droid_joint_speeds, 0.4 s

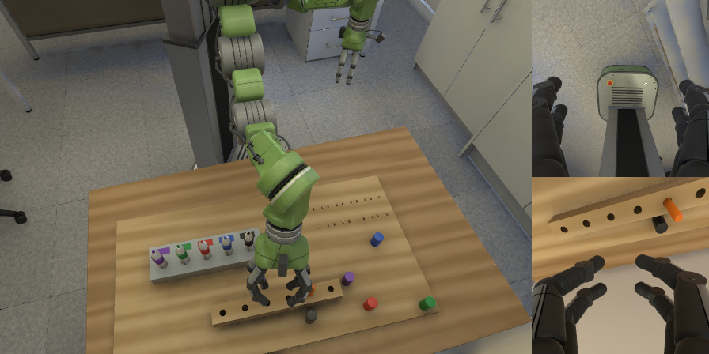R joints 62 34 25 68 127 130 54, 344 -762 175, 8 -40 -91, 97 24 -1, 34, tips 18 -25 147, 18 25 146, -18 25 147, -18 -25 146. L joints -24 -40 88 67 115 154 -131, 384 59 79, 0 0 -100, 0 -100 0, 126, tips 18 74 147, 18 -74 147, -18 -74 147, -18 74 147. Torso joints 662. Base. Camera 354 -933 831, -13 53 -84, 96 26 2

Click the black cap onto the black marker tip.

[-0.15, 0.27, -0.43, -0.34, 0.57, -0.69, 0.09, 0.73, 0.000, 0.000, 0.000, 0.000, 0.000, 0.000, 0.000, 0.000, 0.000, 0.000, 0.000, 0.000, 0.00, -0.01, 0.00, 0.00, 0.00, 0.00, 0.00, 0.00, 0.000, 0.000, 0.000, 0.000, 0.000, 0.000, 0.000, 0.000, 0.000, 0.000, 0.000, 0.000, 0.000, 0.000, 0.000, 0.000]
